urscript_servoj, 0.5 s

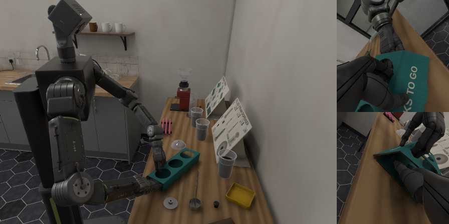R joints 3 48 -49 94 55 -19 -24, 369 -185 -17, 8 9 -99, 66 74 12, 25, tips 46 87 63, 23 121 81, 5 129 86, -15 123 80, -33 103 71. L joints 46 17 -87 78 72 -34 -45, 421 -79 45, 14 -8 -99, 9 99 -7, 27, tips 20 -19 104, 19 -60 106, 5 -58 106, -8 -34 53, -18 -33 48. Torso joints 928. Base. Camera 280 -951 808, 19 88 -43, 98 -20 2
servoj([0.0467, 0.8302, -0.8520, 1.6404, 0.9659, -0.3301, -0.4224]) # right
rq_move(176) # right
set_thumb([0.046, 0.087, 0.063]) # right
set_index([0.023, 0.121, 0.081]) # right
set_middle([0.005, 0.129, 0.086]) # right
set_ring([-0.015, 0.123, 0.080]) # right
set_little([-0.033, 0.103, 0.071]) # right
servoj([0.7971, 0.3004, -1.5140, 1.3682, 1.2520, -0.5983, -0.7912]) # left
rq_move(168) # left
set_thumb([0.020, -0.019, 0.104]) # left
set_index([0.019, -0.060, 0.106]) # left
set_middle([0.005, -0.058, 0.106]) # left
set_ring([-0.008, -0.034, 0.053]) # left
set_little([-0.018, -0.033, 0.048]) # left
set_torso([0.928])
set_base([0.000, 0.000, 0.0000])

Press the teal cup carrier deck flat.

servoj([0.0464, 0.8195, -0.8374, 1.6436, 0.9337, -0.3687, -0.3999]) # right
rq_move(224) # right
set_thumb([0.047, 0.087, 0.063]) # right
set_middle([0.002, 0.118, 0.096]) # right
set_ring([-0.015, 0.123, 0.081]) # right
set_little([-0.033, 0.103, 0.072]) # right
servoj([0.7175, 0.3392, -1.4749, 1.4136, 1.1004, -0.5025, -0.6256]) # left
rq_move(155) # left
set_thumb([0.010, -0.017, 0.105]) # left
set_index([0.020, -0.061, 0.106]) # left
set_middle([0.005, -0.061, 0.105]) # left
set_ring([-0.008, -0.034, 0.055]) # left
set_little([-0.018, -0.033, 0.049]) # left
set_base([0.000, 0.000, 0.0002])
